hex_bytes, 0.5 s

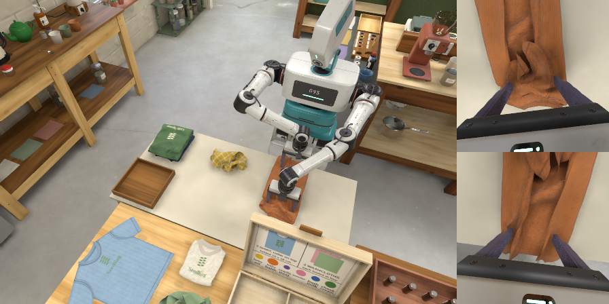R 338 1201 903, 0 100 0, -93 0 37, 105. L 249 1200 686, 3 100 9, 92 1 -38, 110. Base. Camera 2018, 0 76 64, 100 0 0

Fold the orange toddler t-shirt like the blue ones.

8168068018008008002D67EC8037FE80080080023B800800800
